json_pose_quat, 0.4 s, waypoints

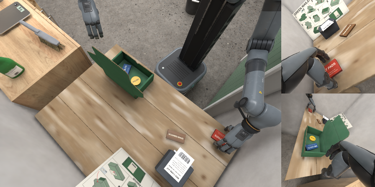R 612 -218 208, 5 -4 -100, 44 90 -1, 40, tips 17 19 123, 26 75 125, 6 75 125, -15 75 121. L 472 536 24, -1 0 -100, -98 -19 1, 74, tips 17 -2 124, 28 -92 125, 6 -92 124, -17 -92 121. Base. Camera 783 318 754, -20 -27 -94, -76 65 -2
{"right": {"position": [0.612, -0.218, 0.208], "rotation": [0.029, 0.224, 0.974, -0.014], "gripper": 0.040, "thumb": [0.017, 0.019, 0.123], "index": [0.026, 0.075, 0.125], "middle": [0.006, 0.075, 0.125], "ring": [-0.015, 0.075, 0.121]}, "left": {"position": [0.472, 0.536, 0.024], "rotation": [0.002, 0.772, -0.635, -0.002], "gripper": 0.074, "thumb": [0.017, -0.002, 0.124], "index": [0.028, -0.092, 0.125], "middle": [0.006, -0.092, 0.124], "ring": [-0.017, -0.092, 0.121]}, "base": [0.000, 0.000, 0.000]}

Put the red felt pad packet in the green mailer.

{"right": {"thumb": [0.016, 0.019, 0.123], "ring": [-0.015, 0.076, 0.121]}, "left": {"position": [0.472, 0.535, 0.013]}}
